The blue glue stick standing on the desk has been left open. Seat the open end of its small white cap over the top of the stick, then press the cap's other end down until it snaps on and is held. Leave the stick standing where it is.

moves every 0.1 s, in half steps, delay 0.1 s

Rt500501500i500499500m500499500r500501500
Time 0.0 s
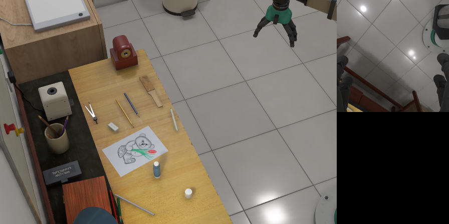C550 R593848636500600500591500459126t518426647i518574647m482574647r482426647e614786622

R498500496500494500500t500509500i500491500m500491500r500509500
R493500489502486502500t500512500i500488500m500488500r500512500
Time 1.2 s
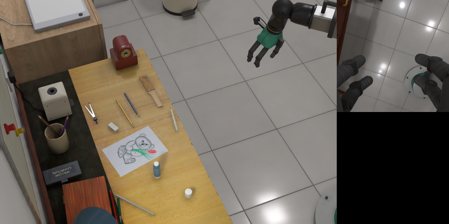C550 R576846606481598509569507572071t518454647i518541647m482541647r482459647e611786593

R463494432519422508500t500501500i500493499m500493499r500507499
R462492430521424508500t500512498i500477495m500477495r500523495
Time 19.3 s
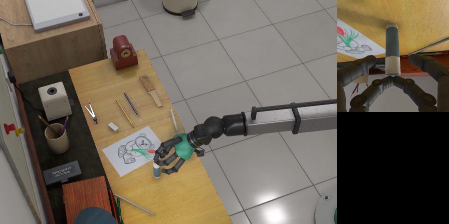C550 R482885517425565491512500401046t518469646i518531646m482505645r482495645e552845526

hold
hold
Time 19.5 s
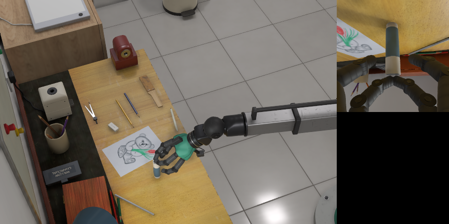C550 R481885517424565491512500401046t518469646i518531646m482505645r482495645e553845526

hold
R502496500500500500500t500504500i500496500m500487492r500513492
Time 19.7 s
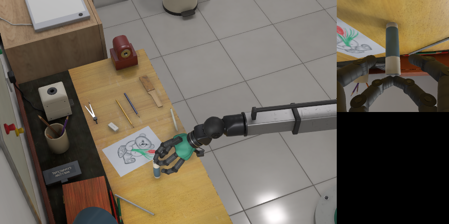C550 R481885517424565491512500401046t518469646i518531646m482505645r482495645e553845526

R508488501499500506500t500496500i500505500m500529502r500471502
R522480502499500512500t500487500i500514500m500540502r500460502
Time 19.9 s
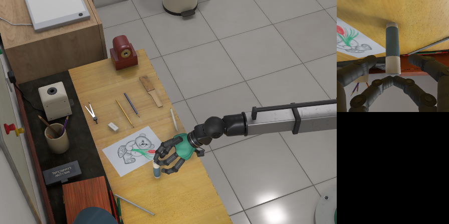C550 R482884517424564490512500401043t518470646i518530646m482505645r482495645e553845526

R535476504499500514500t500477500i500523500m500545502r500455502
R543476506497500514500t500481500i500520500m500533500r500467500
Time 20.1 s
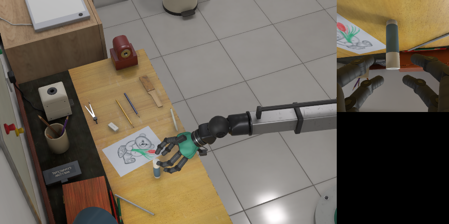C550 R484882517422561490512500401053t518465646i518534647m482523647r482477647e557844526

R549478507497500514500
R549480505499500512500m500508499r500492499
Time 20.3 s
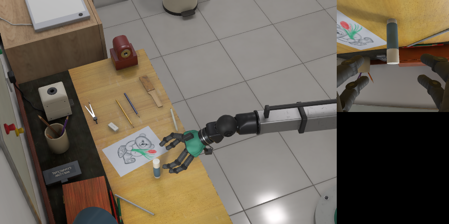C550 R490879518418556490512499401087t518448646i518551647m482551647r482449647e563844527

R543484504501500508500
R530488503501500506500m500500499
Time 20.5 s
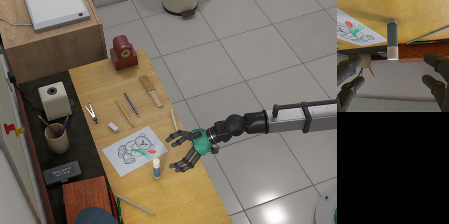C550 R495877519415552490512500401091t518446646i518554647m482555647r482445647e570845528

R518494502m500499500r500501500
R508498501498500502500
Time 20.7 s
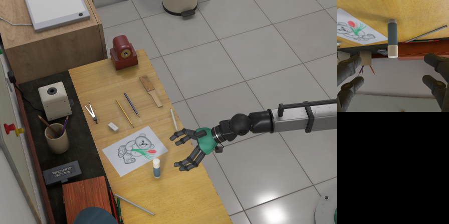C550 R497875519415551490512500401091t518446646i518554647m482555646r482445646e575844528

hold
hold
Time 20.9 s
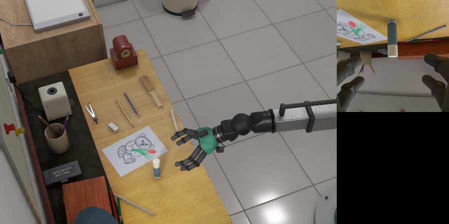C550 R499875519414550489512500401092t518446646i518554647m482554646r482445646e576844529

hold
hold
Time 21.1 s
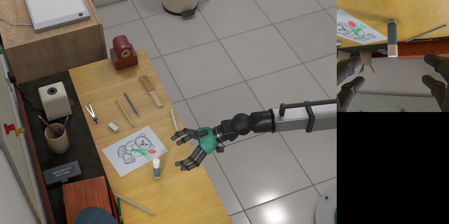C550 R499875519414550489512500401092t518446646i518554647m482554646r482446646e576844529

hold
hold
